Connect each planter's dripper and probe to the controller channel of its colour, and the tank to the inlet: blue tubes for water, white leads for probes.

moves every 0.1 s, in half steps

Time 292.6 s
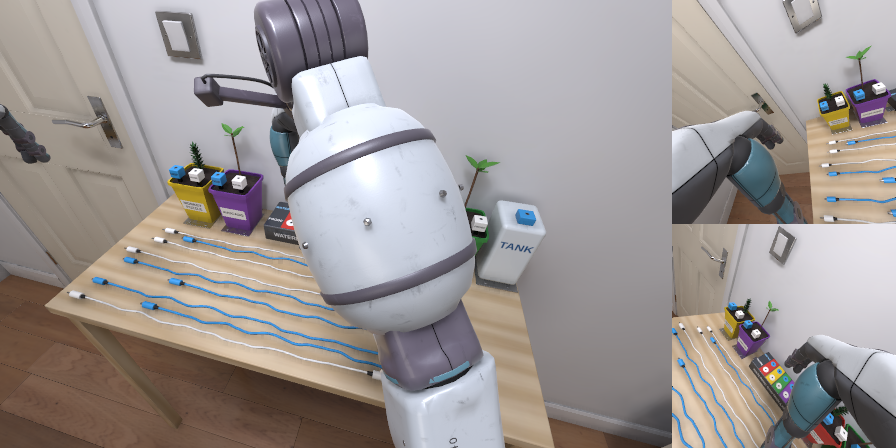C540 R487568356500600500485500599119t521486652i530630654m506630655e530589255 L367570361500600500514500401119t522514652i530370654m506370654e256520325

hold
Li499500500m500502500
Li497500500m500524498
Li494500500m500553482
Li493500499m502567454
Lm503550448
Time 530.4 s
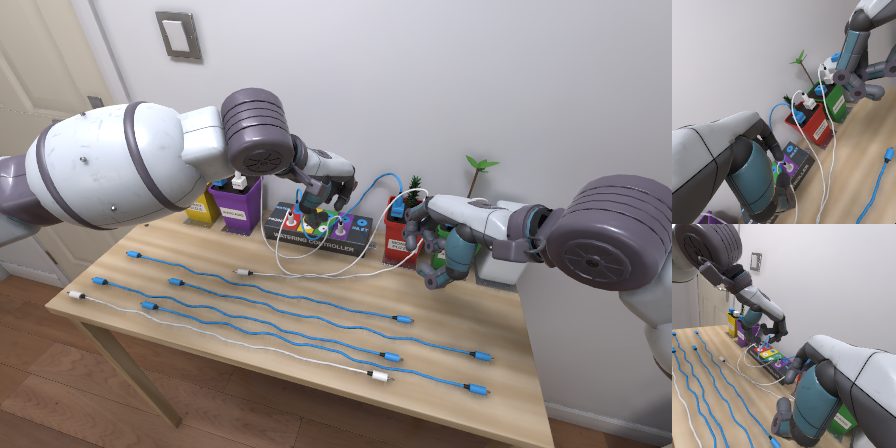C540 R535588335464593510477481595013t524535633i526582635m508554592e641582230 L498594368501599511439509421010t524464633i526420635m509446593e374564313

R448490528497500512500 L367528515492466499500e415508450
R447490526497502512500 L367528515493466501500e418512447
R447490526497502512500 L367528515493466501500e420508443
R448490525495502514500 L369530514490466500500e425508442
R450490527495502514500 L373534516492468499500e433510443
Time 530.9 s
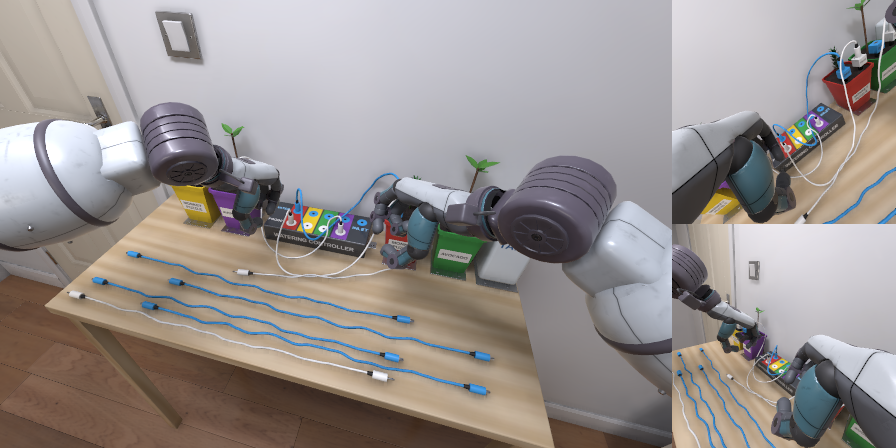C540 R521585342454588507480482596013t524535633i526582635m508554592e634584242 L465601372500600504465504406010t524464633i526420635m509446593e353566298

R447490526495502514500 L384556514493470501500e441520447
R448490528497502512500 L402578511494474499500e449524451
R448492528497502512500e472502539 L437608506496484501500e466532466
R451492525497502512500 L470620503498492501500e482534481
R459490522496502511500 L494608502
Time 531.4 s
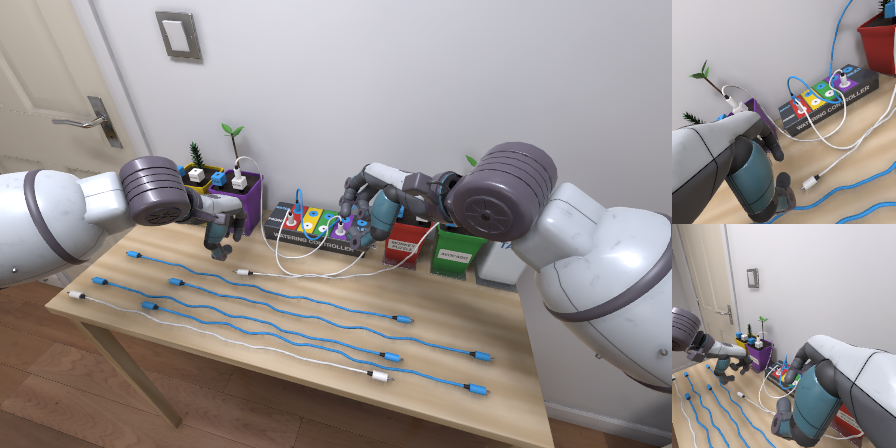C540 R508582349445583505483484597013t524535633i526582635m508554592e627585252 L447625374500600500480500402010t524464633i526420635m509446593e342573288

R471496515496502508500 L500580500500500500500
R483496508 L502542499
R496498501501500502500
hold
hold
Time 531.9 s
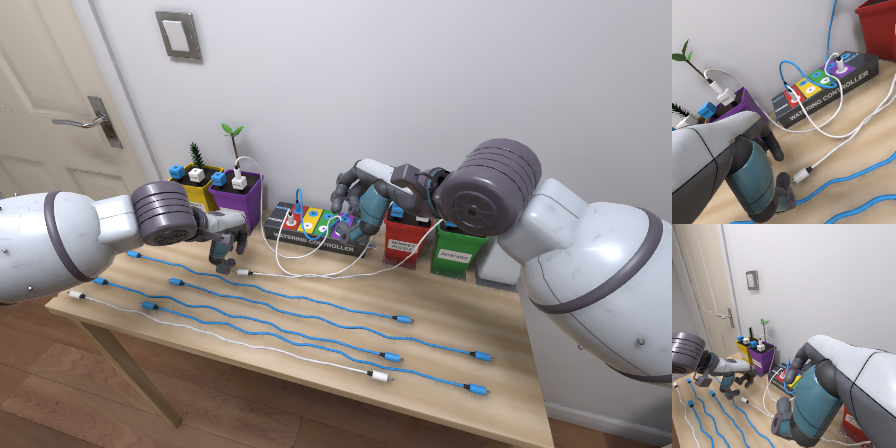C540 R505582350443582504484484597013t524535633i526582635m508554592e625586255 L447632373500600500480500402010t524464633i526420635m509446593e342577287

hold
R498502501 L504516495500492500500
L507530487500486500500
L507542487500488500500
L505540494501494502500
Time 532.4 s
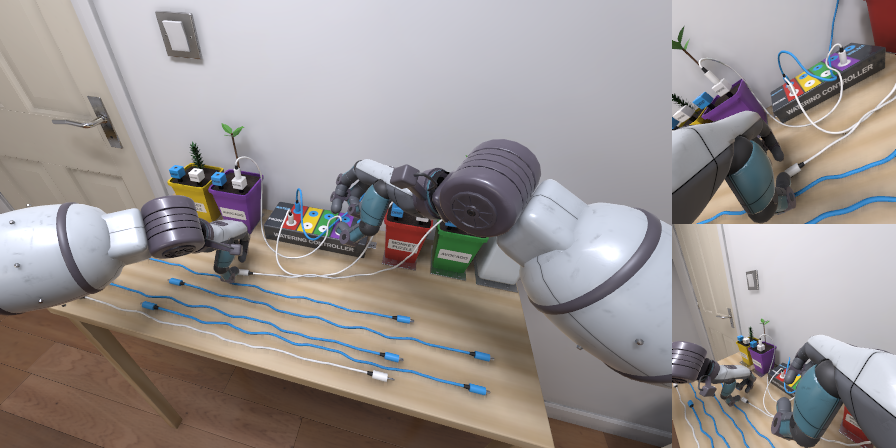C540 R505582350443582504484484597013t524535633i526582635m508554592e624586255 L448638371500600500487500401010t524464633i526420635m509446593e343579288

L503532498
L502520499
L500508500
hold
hold
R491500502 Lt500499500i500502500
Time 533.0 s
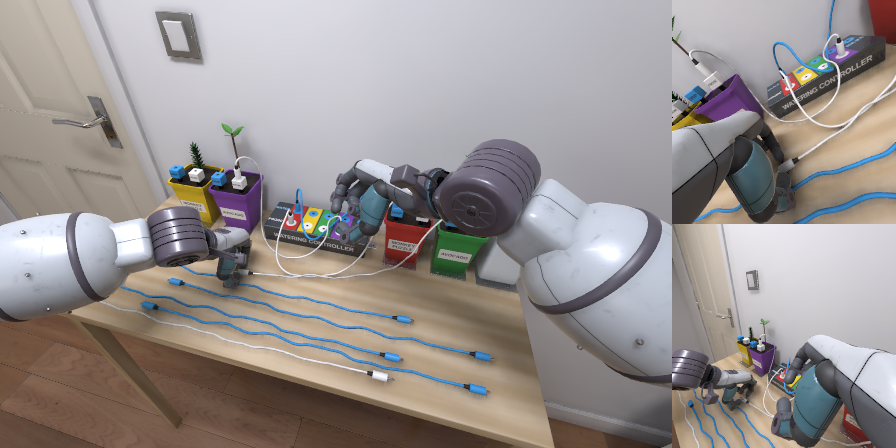C540 R505582350443582504484484597013t524535633i526582635m508554592e624586255 L448642371500600501487501401010t524464633i526420635m509446593e343581289

R481502505 Lt500496500i500505500
R468504507500498500500
R463504508 Lt500496500i501505500
R462504509500498500500 Li501505500
R462502509500498500500 Lt500498500i501505500
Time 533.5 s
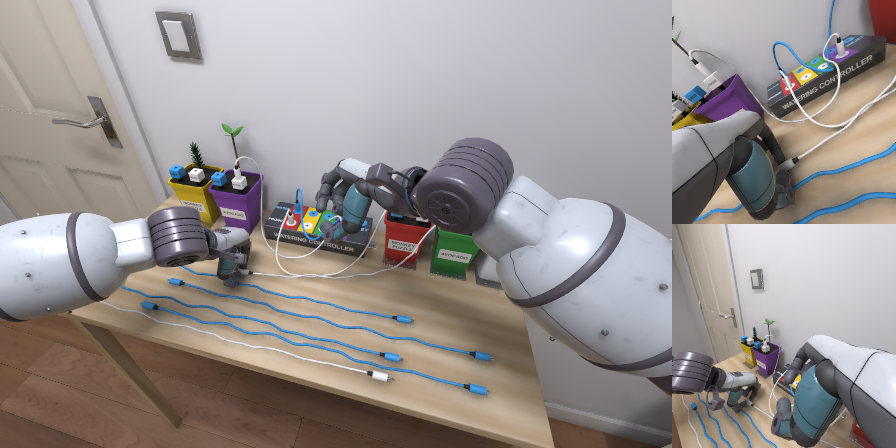C540 R498583352442582503483484597013t524535633i526582635m508554592e620587261 L448642371500600501487500401003t524459633i527426635m509446593e343581289

R460504511500498500500 Lt500497500i500505500
R460504511500498500500 Lt500499499i500502499
R462504509500498500500e477498523 Lt501492496i501507495m500500497
R461504508501498502500e477496523 L500496500t502486493i503513492m500501496
R461504508501498502500 L500470500497500500500t502485492i503514491e498484501
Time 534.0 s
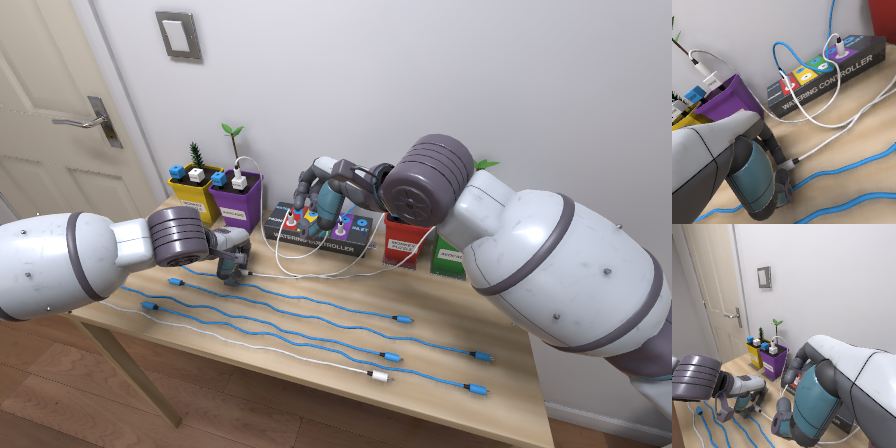C540 R488584354442582502481484597013t524535633i526582635m508554592e613587267 L448642371500600501487500401000t524457632i527430635m509446591e343581289

R459504509500498500500 L502442499494500495500t502484493i503515492m500500496e498474501
R462502509502498499500 L509428495479502486500i502516492m500500496e498470501
R461504508500498500500 L515438491463506475500m500500496
R462506509500498500500 L520452490454506470500i502516491m500500496
R460508511500498500500 L521466488453508468500
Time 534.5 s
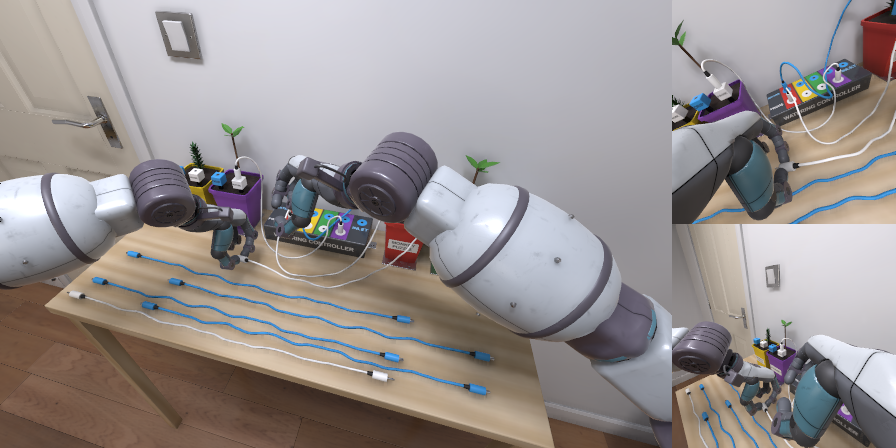C540 R478585356442582501479484596013t524535633i526582635m508554592e606587273 L451628369513597479483481403000t522456632i532431635m509446585e344575289

R463512511 L521472488453508468500t505485492m500500496
R466516509500498500500 L520474487454508467500
R472524507 L520476487454506467500m500500497
R476530506 L522480486453506468500
R482538506 L522480486453508468500m500499498e524516522
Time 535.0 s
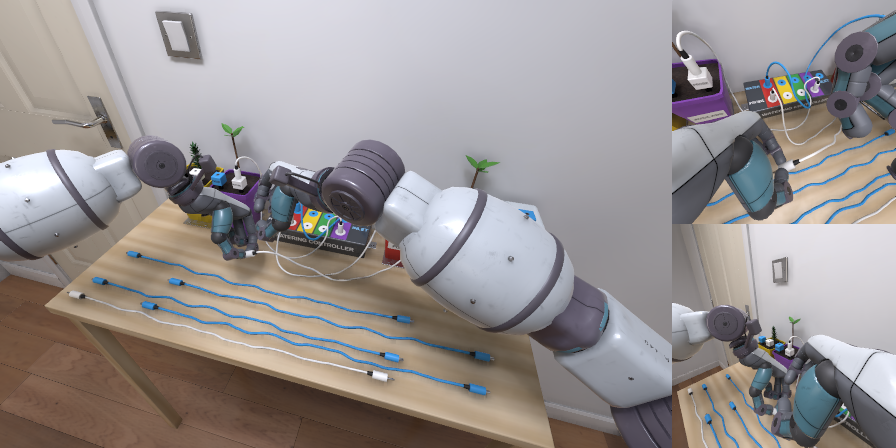C540 R469589358443582500477484596013t524535633i526582635m508554592e600590277 L458620363534574443468452418000t523456632i527430636m509446580e348578293

R489540506 L522480486453508468500
R492536503 L521482488458506472500
R492532503e499514498 L517488489466504476500
R492548506e499522496 L509492493479502486500
R495564509e497534492
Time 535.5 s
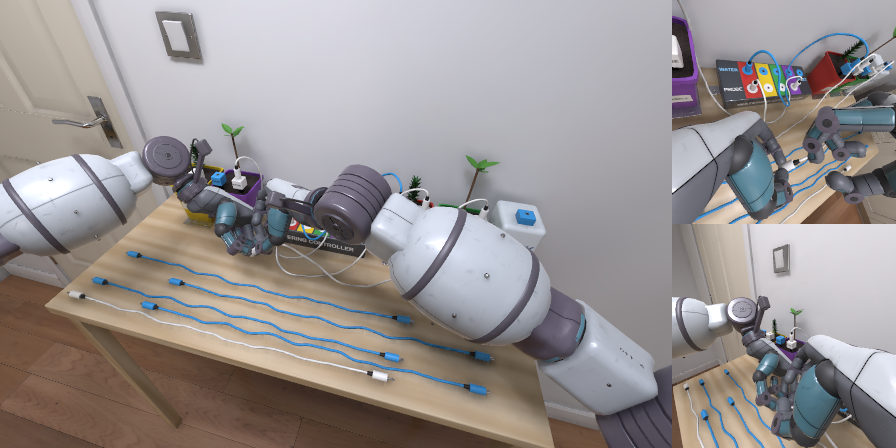C540 R467599360442582500478484596013t524535633i526582635m508554592e599595277 L463615360544544421452437438000t523456632i527430636m509445579e353583297

R496566508e494538492 L500498500499500498500
R498548507e498528494
R498526504e498516497
R498510501e499506498
Rm501501501e502500499
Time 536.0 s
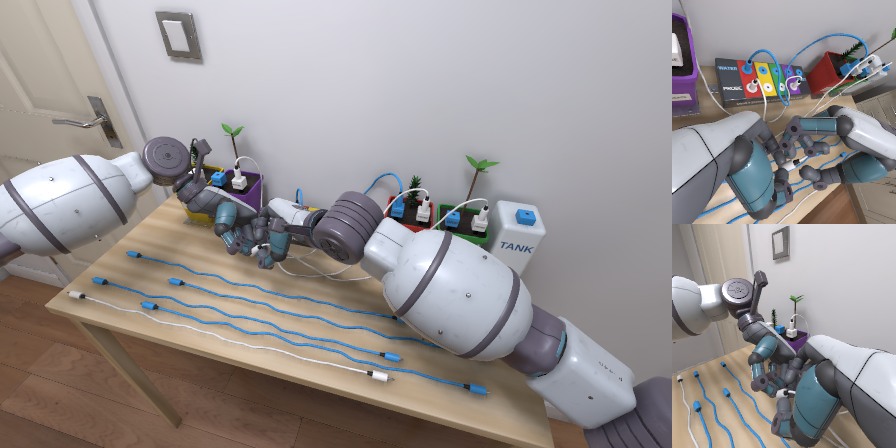C540 R466610361442582500478484596013t524535633i526582635m508554592e598601276 L463615360544543421452437439000t523456632i527430636m509445579e353583297

hold
R500500500
hold
hold
hold
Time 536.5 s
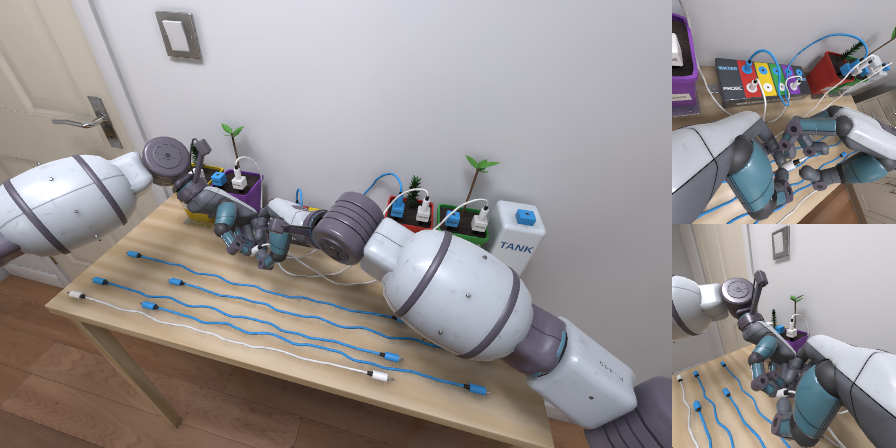C540 R466610361442582500478484596013t524535633i526582635m509555593e598600276 L463615360544543421452437439000t523456632i527430636m509445579e353584297

R497506500506506501500t500501500i500499500
R492512499512512499500t500505500i500495500
R489518499514516499500
R488514497514514499500i501495500
R492510499510510500500i501495500
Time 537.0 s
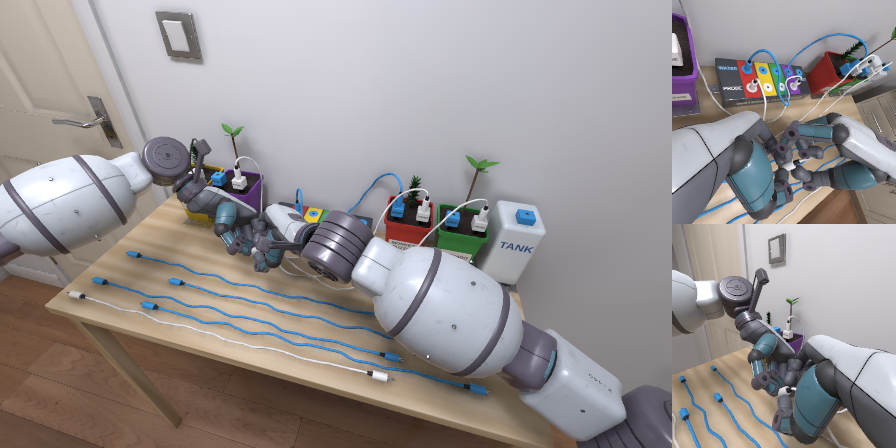C540 R465613362443582512486476596006t524539633i526577635m509555593e597606275 L463615359544543421452437439000t523456633i527430636m509445579e353584297

Rt500501500i501495500
Rt500502500i500495500
Rt500503500i499500500
Rt500504500i500501500 Lt504485493i503516490m500499500
Rt500500499i500499500
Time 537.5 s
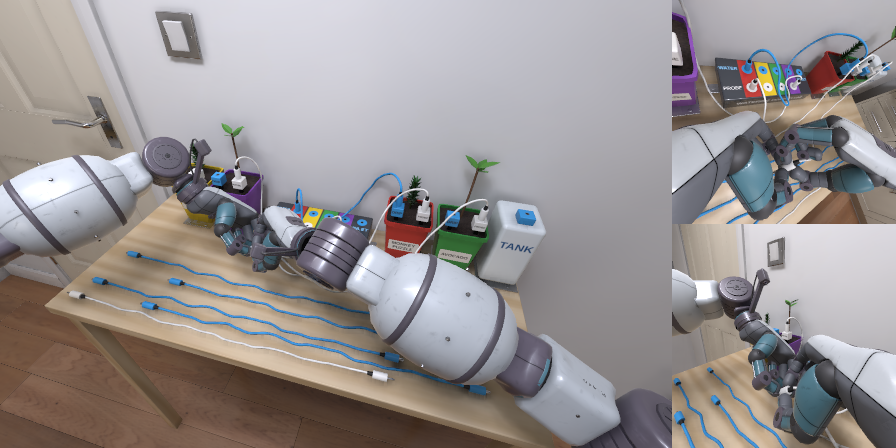C540 R464613362444581515488474596002t524542634i527574636m509555593e596607275 L463615359544543421452437439000t523456633i528430636m509445579e353584297

Rt501508496i502490496m500499498
Rt502516491i503482491m500499496
Rt503523488i505478487
Rm500500496
Rm500500496
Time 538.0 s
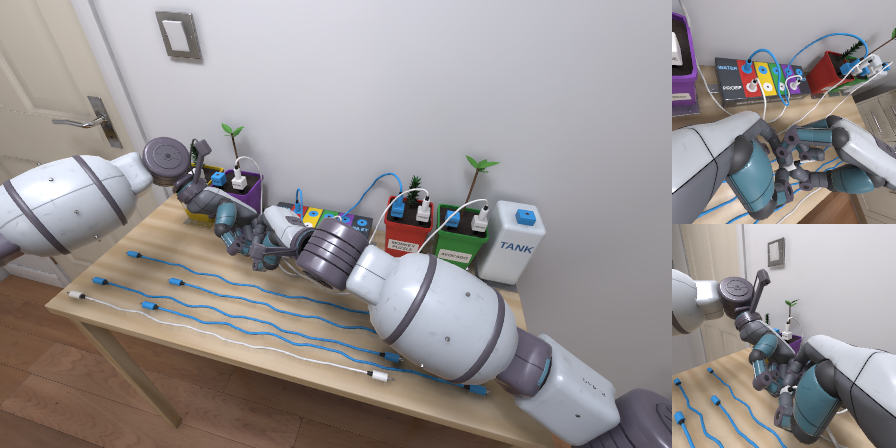C540 R464613362444581515488474596000t524543632i527571635m509555589e596607275 L463615359544543421452437439000t524456633i530431636m509444579e353584297

Ri504478487m500500496
Rm500500496 Lt503491496i500510494
L498500501t500499500i500501500
Rt503523487i504478486m500500496 Lt500501500i500499500
L498502501
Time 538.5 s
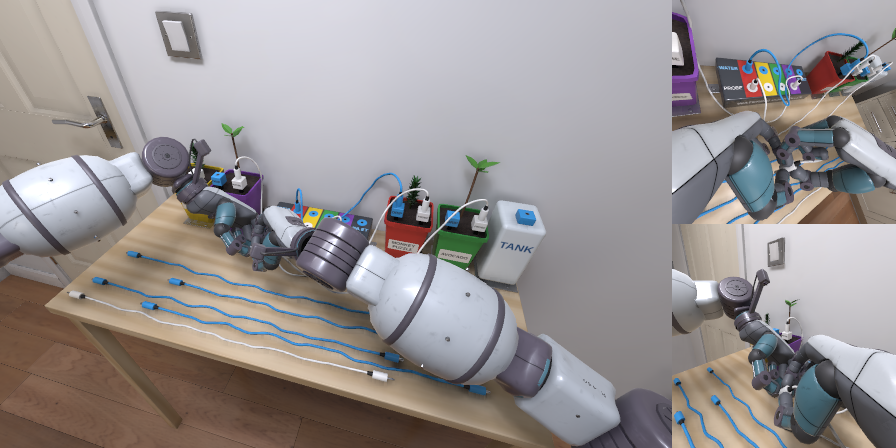C540 R464613362444581515488474596000t524543633i528571635m509555584e596607275 L462615360544543421452437439000t524458634i530430636m509444579e353584297

L497504500t500501499i500499499
Rm500500496 L493508501
L482510504t500505499i500496499
L472514509t500507500i498490499m500501506
L464516515t500508501i497488500m500500507
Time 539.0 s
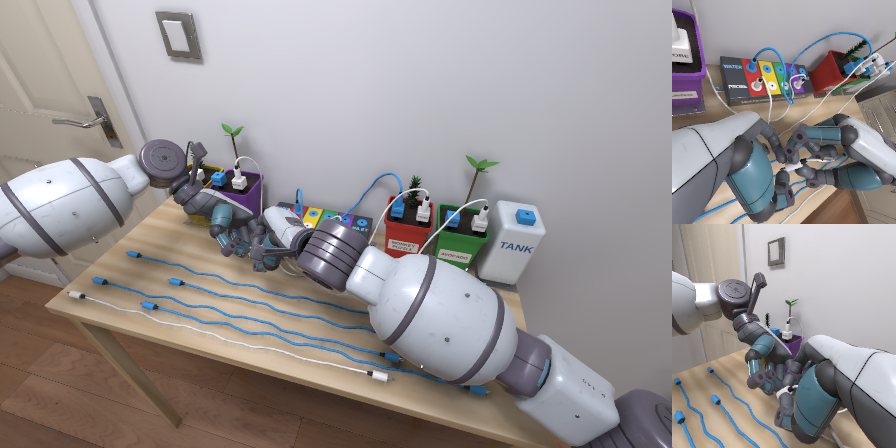C540 R464613362444581515488474596000t523543633i527571635m509555580e596607275 L459617360544543421452437439007t524462632i530425635m509444580e352584296

L462512522t501504501i497493500m500500507
L467506523i497498500m500500507
Lm500501506
L497502502t500499500m500501505
hold
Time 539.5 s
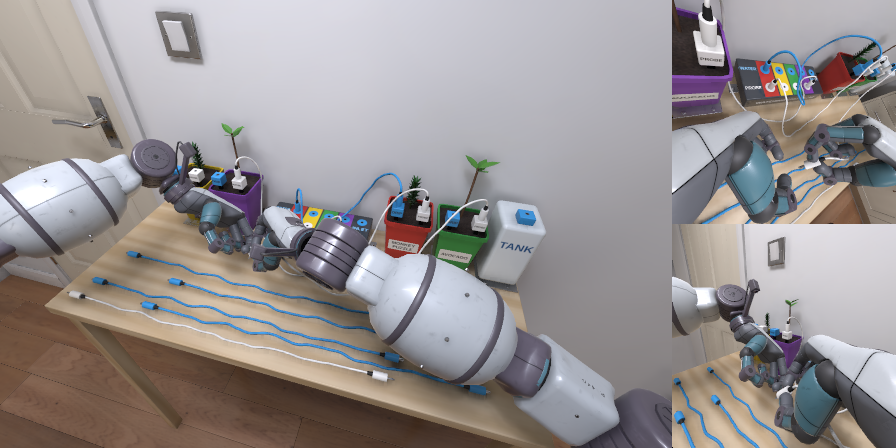C540 R464613362444581515488474596000t523543633i527571635m509555580e596607275 L453619364544543421452437439014t524466633i526418635m509446591e352585296

L500500500m500500502
R501500502 Lt500502500i500498500
R511496511501496492500 L493492501510504503500t500506500i500495500e495488496
R522494526502490483500 L487484500525510506500t500509501i499492500e485476491
R536486540503486475500 L479472496541514506500t499511502i498490502
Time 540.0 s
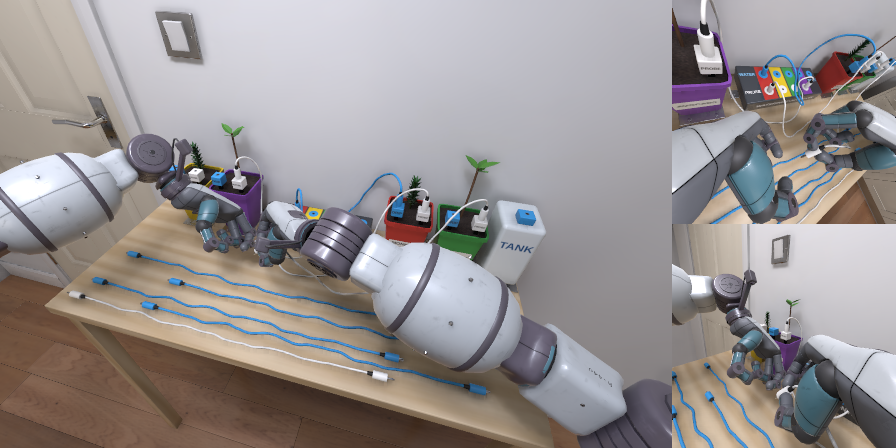C540 R467613365449585513482475595000t523543633i527571635m509555580e597603276 L451617364539553425451443434023t524472634i525412635m509446593e351583295

R545488548504482469500e506426518 L477470493550518509500t498510506i498490507
R550482555505480468500e502418519 L471464495553518509500i498493506
R549486556504480466500 L472466494554518511500
R550488555504482466500 L471468492554518511500
R549486556506482465500 L470470491554520511500
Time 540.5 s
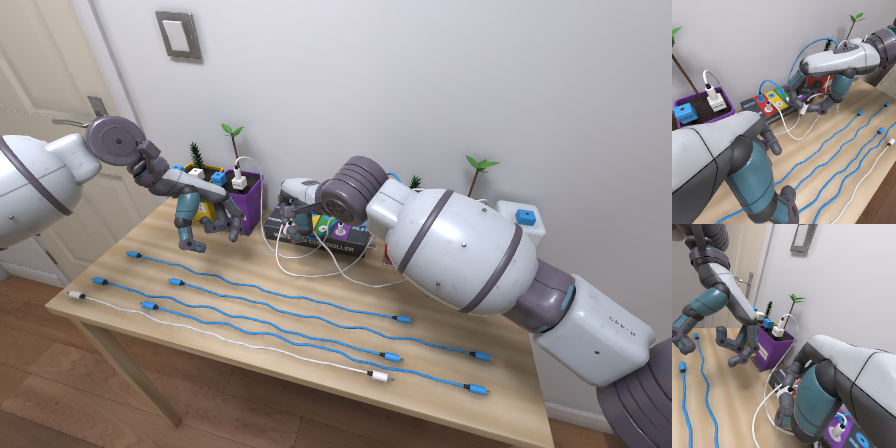C540 R481610379474596510460479589000t523543633i527571635m509555580e596585280 L444610364523585453443472423035t522480640i523403641m509446593e341577287

R550486555506480465500 L470470491553520509500
R547488554504480466500e476448518 L471470489553520509500t501500500
R549494556504482466500e474454518 L471472489553520509500
R548504559505482468500e472466517 L469472489555518508500
R540530558505486474500e469486519 L469474489555518508500
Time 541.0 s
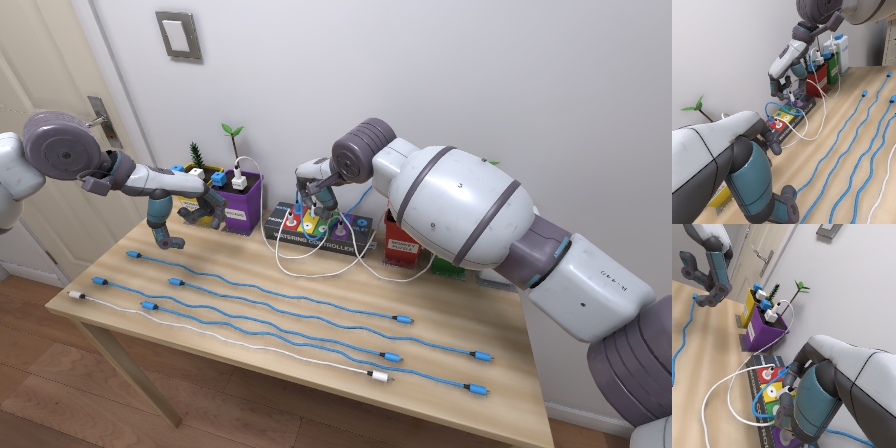C540 R495609393500599512441490580000t523543633i527571635m509555580e590574285 L435604363511599495431504428035t523480640i523403642m509446593e331573273

R531554552504490482500 L470476491553518509500
R517560538 L477482493545516508500
R511548527 L482486494532512505500
R504530512 L491492495518508504500
L496496498
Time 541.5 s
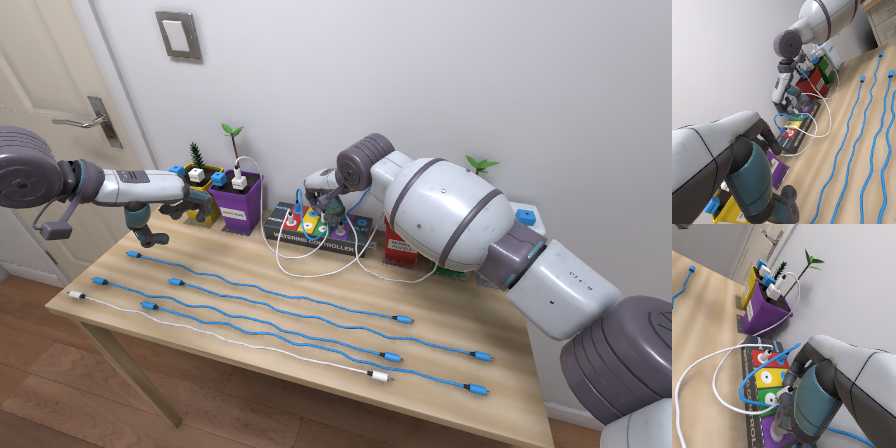C540 R498620401505599513438493578000t523543633i527571635m509555580e586578288 L431600363506597524423520440035t523480640i523403642m509446593e323572261

hold
R500500500
hold
R500504500502500499500
R499510498504500499500
R499516498506500498500
